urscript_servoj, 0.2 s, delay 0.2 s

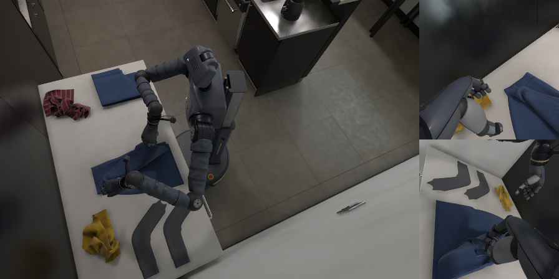R joints 67 1 -76 117 51 -83 39, 320 171 958, 0 0 -100, 37 93 0, 0, tips 16 44 122, 20 58 126, 5 56 125, -13 51 122, -27 53 109. L joints 15 65 7 114 63 -83 33, 499 413 1003, 5 -17 -98, -98 -18 -2, 69, tips 15 -5 125, 22 -88 125, 4 -89 125, -12 -90 122, -27 -88 110. Torso joints 666. Base. Camera 206 744 2252, -14 -40 -90, -99 9 11
servoj([1.1740, 0.0118, -1.3241, 2.0344, 0.8851, -1.4540, 0.6738]) # right
rq_move(255) # right
set_thumb([0.016, 0.044, 0.122]) # right
set_index([0.020, 0.058, 0.126]) # right
set_middle([0.005, 0.056, 0.125]) # right
set_ring([-0.013, 0.051, 0.122]) # right
set_little([-0.027, 0.053, 0.109]) # right
servoj([0.2651, 1.1287, 0.1263, 1.9930, 1.0915, -1.4464, 0.5705]) # left
rq_move(71) # left
set_thumb([0.015, -0.005, 0.125]) # left
set_index([0.022, -0.088, 0.125]) # left
set_middle([0.004, -0.089, 0.125]) # left
set_ring([-0.012, -0.090, 0.122]) # left
set_little([-0.027, -0.088, 0.110]) # left
set_torso([0.666])
set_base([0.000, 0.000, 0.0000])

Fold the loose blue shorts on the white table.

servoj([1.1742, -0.0094, -1.3368, 2.0188, 0.8794, -1.4552, 0.6728]) # right
set_thumb([0.021, 0.078, 0.101]) # right
set_index([0.020, 0.033, 0.114]) # right
set_middle([0.005, 0.045, 0.119]) # right
set_ring([-0.012, 0.052, 0.121]) # right
servoj([0.2618, 1.1270, 0.1296, 1.9904, 1.0941, -1.4437, 0.5666]) # left
set_index([0.021, -0.089, 0.125]) # left
set_little([-0.027, -0.091, 0.108]) # left
set_base([0.000, 0.000, 0.0001])
